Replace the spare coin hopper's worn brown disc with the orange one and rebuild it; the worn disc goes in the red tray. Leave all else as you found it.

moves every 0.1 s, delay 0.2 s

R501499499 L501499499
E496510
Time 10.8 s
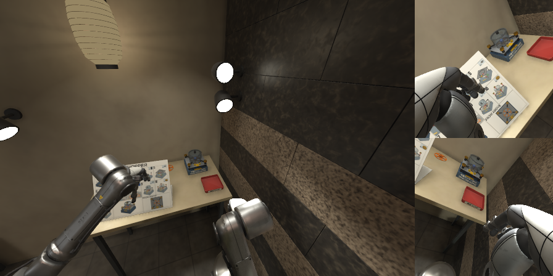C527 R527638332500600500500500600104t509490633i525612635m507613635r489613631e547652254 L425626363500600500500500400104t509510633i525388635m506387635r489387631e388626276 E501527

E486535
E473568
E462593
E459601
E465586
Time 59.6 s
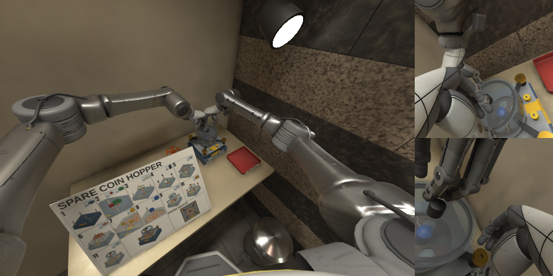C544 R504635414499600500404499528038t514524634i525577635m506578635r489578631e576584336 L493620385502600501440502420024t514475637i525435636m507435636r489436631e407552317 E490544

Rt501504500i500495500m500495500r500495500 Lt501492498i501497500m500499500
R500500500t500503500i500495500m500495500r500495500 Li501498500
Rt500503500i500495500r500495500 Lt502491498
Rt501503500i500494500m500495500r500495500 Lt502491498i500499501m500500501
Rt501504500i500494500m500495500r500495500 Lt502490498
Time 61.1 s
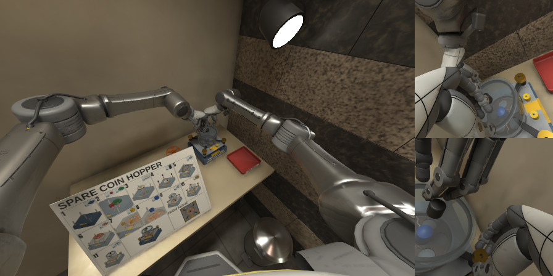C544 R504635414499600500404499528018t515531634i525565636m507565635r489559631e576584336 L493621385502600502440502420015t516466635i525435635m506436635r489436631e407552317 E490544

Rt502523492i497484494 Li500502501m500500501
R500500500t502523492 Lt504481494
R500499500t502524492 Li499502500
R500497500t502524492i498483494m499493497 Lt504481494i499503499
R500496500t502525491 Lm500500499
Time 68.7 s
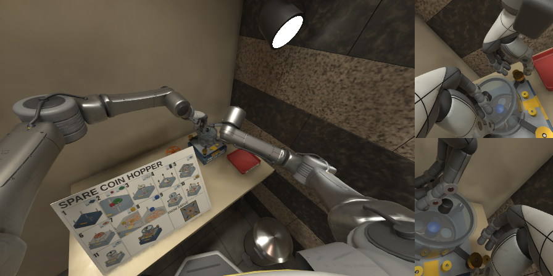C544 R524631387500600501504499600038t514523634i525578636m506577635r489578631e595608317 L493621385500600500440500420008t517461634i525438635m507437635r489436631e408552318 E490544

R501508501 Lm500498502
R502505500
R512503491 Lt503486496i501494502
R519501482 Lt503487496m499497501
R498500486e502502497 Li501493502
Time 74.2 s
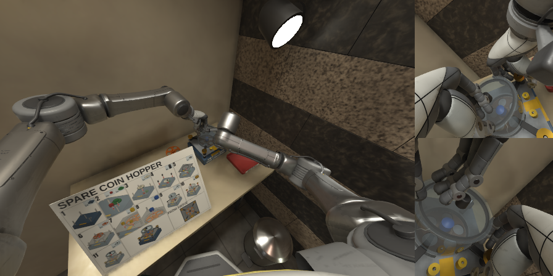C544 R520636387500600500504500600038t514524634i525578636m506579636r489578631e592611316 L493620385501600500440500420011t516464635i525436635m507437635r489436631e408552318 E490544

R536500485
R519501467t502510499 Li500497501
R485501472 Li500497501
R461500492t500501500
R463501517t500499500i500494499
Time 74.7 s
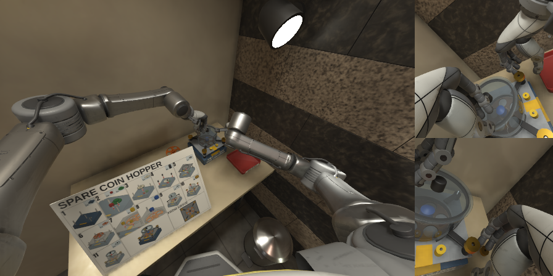C544 R529636383500600501504499600038t514524634i525579636m506578636r489578631e600609312 L492620385501600501440501420011t516464635i525437636m507437635r489436631e407552318 E490544

R484501533i500492499e481489519 Lt502488497
R517500529i500498500
R538500510
R536500485i500501500
R518501468t502510500
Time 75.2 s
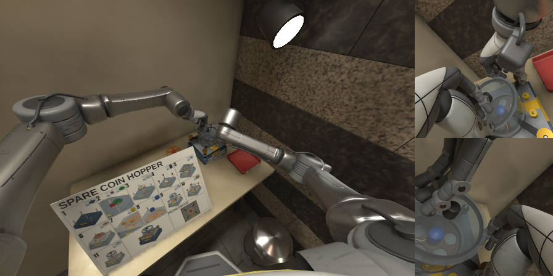C544 R524636392500600500503500600045t513516634i525576635m506578636r489578631e593608318 L493620385501600500440501420011t516463634i525436636m507437635r489436631e408552318 E490544

R485501472t501504500 Li500497500
R460501491t500501500e471504512 Li500497500
R463501517
R485501534i500492499
R517500529i500498500
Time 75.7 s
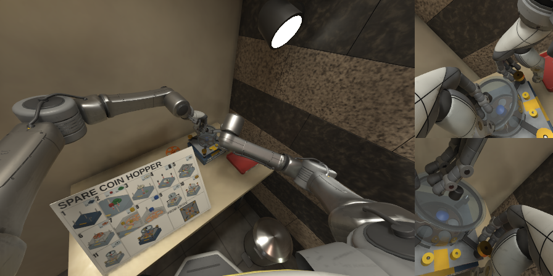C544 R520636385500600501504499600039t514524634i525579635m506580636r489578631e593610316 L492621385500600500440500420011t516463635i525435635m507437635r489436631e408552318 E490544

R537500510i499500500 Li500499501m500499500
R536500485i500501500 Li500500501
R518501467t502510499e524505482
R484502472t501503500
R461501492 Li500499500
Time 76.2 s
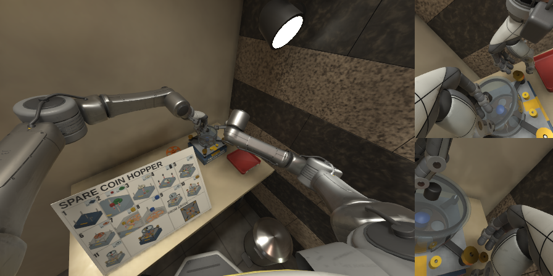C544 R530636387500600501504499600039t514523634i525577635m506578636r489578631e599609314 L492621385501600500440500420011t516463635i525436636m507436635r489436631e407552318 E490544

R463501517
R484501533i500492499 Li500499501
R517500529i500498500
R538500510i500500501e527492493
R536500485
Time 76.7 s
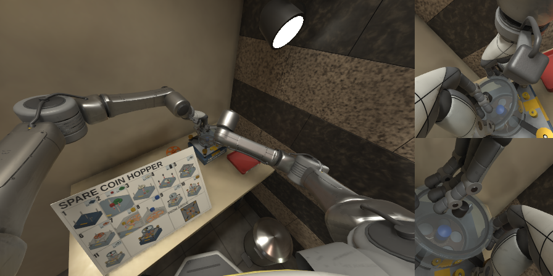C544 R520636391500600500504500600037t514524634i525577635m506578636r489578631e592609318 L493621385501600500440500420011t516463635i525436636m507436635r489436631e408552318 E490544

R517500468t502510499i500501500
R484501472t500502500
R459501490 Li500499500
R462501508i500494499
R482501516i500492499
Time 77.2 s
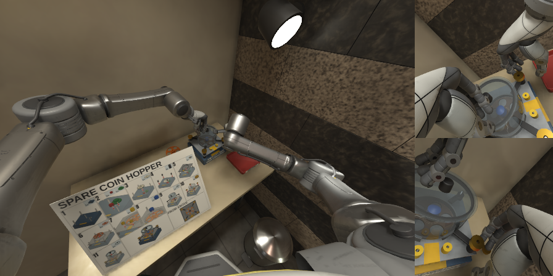C544 R525636383500600501504499600042t514524634i525587636m506578636r489578631e599610312 L492620385501600500440501420011t516464635i525437636m507436635r489436631e407552318 E490544

R507499513i500498500m500495499e503492505 Lt502488497
R518497506m500499500
R516498502i500501500
hold
R501500501 Lt502488497
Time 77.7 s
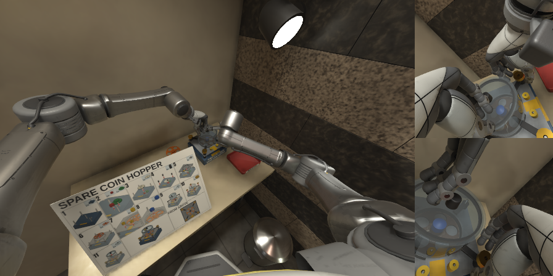C544 R524635387500600501504499600037t514524635i525577635m506577635r489578631e595609316 L493621385501600500440500420011t516463635i525436636m507436635r489436631e408552318 E490544

hold
Li500501500
hold
R501501501
hold
R501501501
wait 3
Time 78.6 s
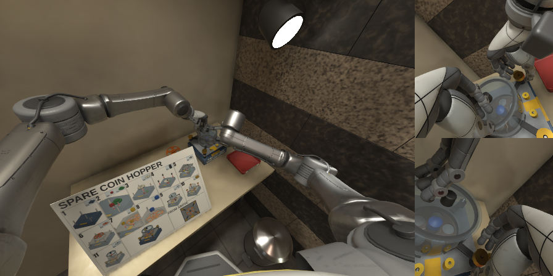C544 R525635388500600501504499600037t514524635i525577635m506577636r489578631e596609316 L493621385501600500440500420011t516463635i525436636m507436635r489436631e408552318 E490544

Rt501504500i500498501m500496500r500497500
Rt501506500i500496500m500494500r500495500 Li500502499
Rt501506500i500495500
Rt501506500i500493500m500494500r500495500
Rt501505500i500495500m500494500r500495500
Rt500500499i500495500m500494500r500495500 Li500500501m500500501
Ri500494500m500494500r500495500
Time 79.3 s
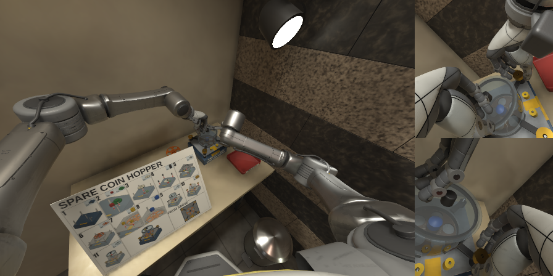C544 R525635388500600501504499600025t515530635i525571636m506570636r489572631e596609316 L493621385500600500440500420010t516463635i525437635m507436635r489436631e408552318 E490544

Ri500494500m500499499r500495500
Ri500494500r500495500
Rt501506499i499497499m500497499r500494500 Lt502487496i500497501
Rt502517496i498493497m500493498r500494500 Lm500498501
Rt502522494i498490496m500492498 Li501496501
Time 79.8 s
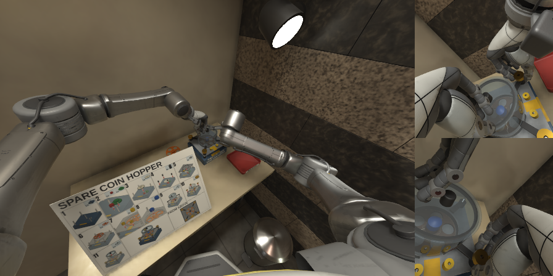C544 R524635387500600501504499600022t515528634i525565636m506567635r489564631e596609315 L493621385501600500440501420010t516465635i525440635m507438635r489436631e408552317 E490544

Rt502521494i499489496 Li501495502m500497502
Rt502520494i499488496m500492497 Lt503486496
Rt501519495 Li501494502
Rt501519494m499491496 Lt503486495m500497502
Rt502519494i498489496 Li501493502m500496502
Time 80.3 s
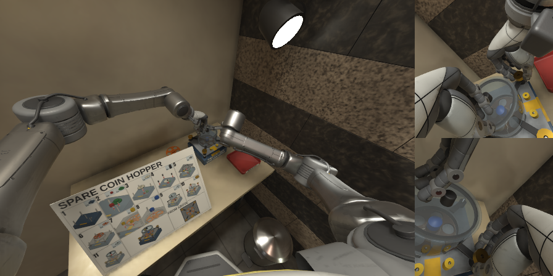C544 R525635387500600501504499600018t515531634i526564636m507566636r489559631e596609315 L493621385501600501440501420010t516464635i525439635m506438635r489436631e407552318 E490544

Rt502520494
R501498500t502519494 Li501492502
R501497500t501519494 Li501492503
R500497501t501519494 Lt503485496m500495503
R500496501t501519494 Li501491503
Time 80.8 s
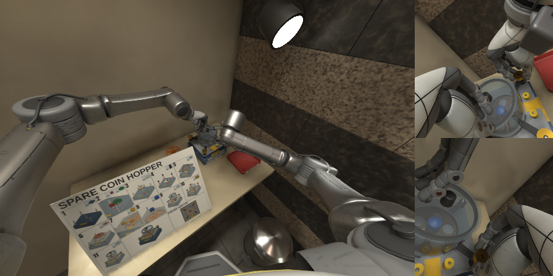C544 R525635387500600501504499600018t515531634i526564635m506566636r489559631e596609315 L493621385501600501440502420010t516464635i525439634m506437634r489436631e407552317 E490544

R500495501t501519494
R501495501t501519494 Li501490503
R501495501t501519494m500491496 Lt503485495m500495503
R500495500t501519494 Li501490503
Rt501519494 Li501489503
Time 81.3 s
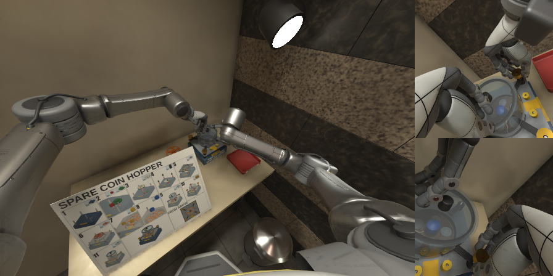C544 R525632388500600501504499600018t515531634i526564635m506566636r489559631e596608316 L493621385501600501440502420010t516464635i525438635m506437635r489436631e407552318 E490544

Rt501519494
R501501501t501519494 Lm500495503
Rt501519494 Lt503485495i501488503
R501501504500498500500t501519494
R501501510500493500500t501519494 Lt503484495
R502503519500488500500t501519494 Li502488503m501495503
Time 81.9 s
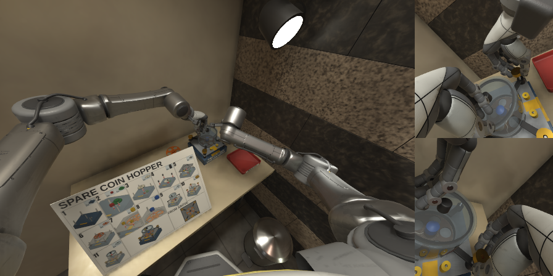C544 R525631388500600501503499600018t515531634i526564635m506566636r489559631e596607317 L493621385501600501440502420010t516464635i524438635m506437635r489436631e407552318 E490544

R503509529500484500500t501520494m500490496
R504518537500481500500t502523492i497487495m500489495 Lt503486496i502488503
R504527542500477501500t502526491i497486494m500488495
R504533543500475501500t502527491i497485494m499488495 Lm500496503
R504536544501477501500t502527491 Lt502487496i502488503
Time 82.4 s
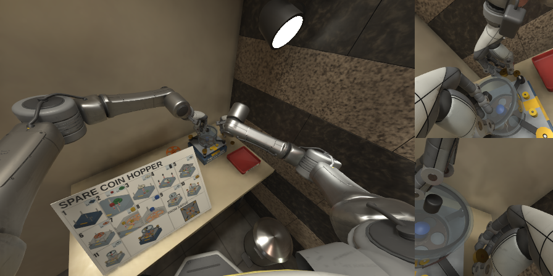C544 R526636401501600500477500597018t515531634i525564635m507566636r489559631e598603319 L493621385501600501440501420010t517462634i525437635m507436635r489436631e407552318 E490544

R504536540501480501500t502527491
R504531533501483501500t502527491 Lt502488496
R503526524501488501500t502527491 Lm500496503
R502521513t502527491 Lt502488497
R500515504t502527491i498486495
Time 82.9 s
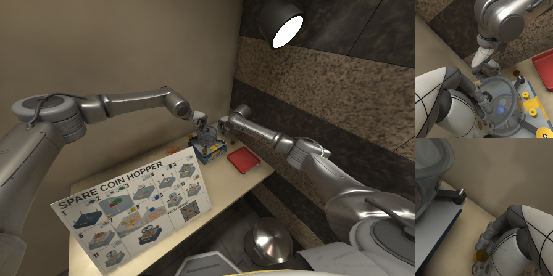C544 R527653420500600499443501582018t515531634i525564635m506565636r489559631e590598326 L493621385501600501440501420010t516462634i525437635m507436635r489436631e407552318 E490544

R500507501501500500500t501525492i498487495 Li502488503m500496503
Rt501519495i499490497m500490496
Rt500519495
Rt500519495 Lt502489496
Rt501520494 Lm500496502
